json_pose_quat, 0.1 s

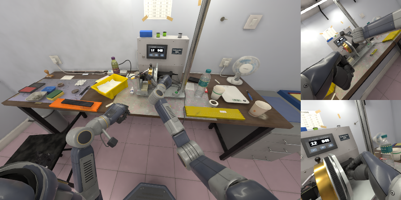R 745 -7 914, 86 28 -42, 45 -80 40, 0, tips 15 42 125, 24 48 125, 7 48 126, -10 42 57, -22 41 52. L 446 161 865, 55 -23 -80, -72 35 -60, 0, tips 21 -44 80, 17 -48 125, 6 -44 74, -10 -41 66, -22 -39 60. Base. Head 6 43. Camera 115 9 1290, 73 7 -68, 10 -100 0
{"right": {"position": [0.745, -0.007, 0.914], "rotation": [0.039, 0.780, 0.318, 0.538], "gripper": 0.000, "thumb": [0.015, 0.042, 0.125], "index": [0.024, 0.048, 0.125], "middle": [0.007, 0.048, 0.126], "ring": [-0.010, 0.042, 0.057], "little": [-0.022, 0.041, 0.052]}, "left": {"position": [0.446, 0.161, 0.865], "rotation": [0.181, -0.506, 0.803, -0.258], "gripper": 0.000, "thumb": [0.021, -0.044, 0.080], "index": [0.017, -0.048, 0.125], "middle": [0.006, -0.044, 0.074], "ring": [-0.010, -0.041, 0.066], "little": [-0.022, -0.039, 0.060]}, "base": [0.000, 0.000, 0.000], "head": [0.097, 0.749]}

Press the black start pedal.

{"right": {"thumb": [0.016, 0.051, 0.122], "index": [0.022, 0.044, 0.123], "middle": [0.006, 0.044, 0.124], "ring": [-0.011, 0.042, 0.057], "little": [-0.021, 0.041, 0.052]}, "left": {"position": [0.419, 0.156, 0.838], "rotation": [0.136, -0.492, 0.837, -0.196], "thumb": [0.022, -0.044, 0.081], "middle": [0.006, -0.044, 0.075], "ring": [-0.010, -0.041, 0.067], "little": [-0.022, -0.038, 0.060]}}
